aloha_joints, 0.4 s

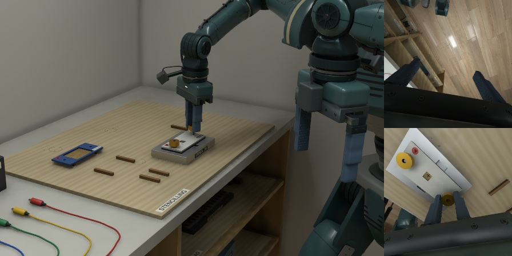R joints 38 104 -59 128 86 -68 -158, 277 -419 65, 1 0 -100, 11 -99 0, 24. L joints 117 63 -96 126 -69 97 -116, 342 238 246, 0 0 -100, 0 100 0, 110. Torso joints 411. Base. Camera 819 887 567, -36 -87 -34, -93 37 2
[2.048, 1.095, -1.679, 2.192, -1.208, 1.701, -2.031, 1.00, 0.666, 1.811, -1.027, 2.239, 1.501, -1.179, -2.756, 0.22, 0.411, 0.000, 0.000, 0.000]

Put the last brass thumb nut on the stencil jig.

[2.047, 1.095, -1.679, 2.192, -1.209, 1.701, -2.031, 1.00, 0.652, 1.798, -1.041, 2.232, 1.477, -1.160, -2.748, 0.13, 0.411, 0.000, 0.000, 0.000]
